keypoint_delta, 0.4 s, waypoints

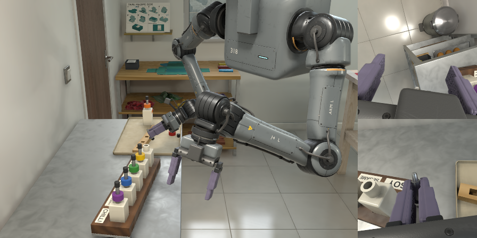R -126 645 1488, -87 45 -21, -24 0 97, 11. L 23 498 809, -27 94 -20, -89 -17 42, 94. Camera 1640, 0 36 93, 100 1 0

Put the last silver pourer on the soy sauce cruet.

R496508491499451464497451439 L500500500
